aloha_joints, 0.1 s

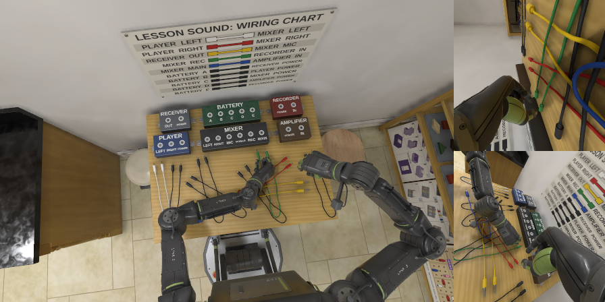R joints 64 70 -47 119 94 -73 -4, 421 -238 1077, 0 1 -100, 64 77 0, 6, tips 15 32 124, 15 62 126, 6 43 74, -10 40 66, -22 39 60. L joints 57 10 -94 90 -2 -45 10, 513 -123 860, 79 6 -62, -10 99 -3, 5, tips 15 -32 124, 16 -61 125, 6 -44 74, -10 -40 66, -22 -39 60. Torso joints 459. Base. Camera 342 54 1965, 21 -3 -98, -14 -99 0
[0.998, 0.182, -1.633, 1.564, -0.028, -0.793, 0.183, 0.06, 0.015, -0.032, 0.124, 0.016, -0.061, 0.125, 0.006, -0.044, 0.074, -0.010, -0.040, 0.066, -0.022, -0.039, 0.060, 1.109, 1.215, -0.824, 2.073, 1.634, -1.268, -0.071, 0.06, 0.015, 0.032, 0.124, 0.015, 0.062, 0.126, 0.006, 0.043, 0.074, -0.010, 0.040, 0.066, -0.022, 0.039, 0.060, 0.459, 0.000, 0.000, 0.000]

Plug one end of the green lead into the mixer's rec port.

[0.967, 0.173, -1.639, 1.521, -0.073, -0.761, 0.204, 0.06, 0.015, -0.031, 0.124, 0.016, -0.061, 0.125, 0.006, -0.043, 0.075, -0.010, -0.040, 0.066, -0.021, -0.039, 0.060, 1.107, 1.216, -0.824, 2.074, 1.633, -1.266, -0.072, 0.06, 0.015, 0.032, 0.124, 0.016, 0.061, 0.125, 0.006, 0.043, 0.074, -0.010, 0.040, 0.066, -0.021, 0.039, 0.060, 0.460, 0.000, 0.000, 0.000]
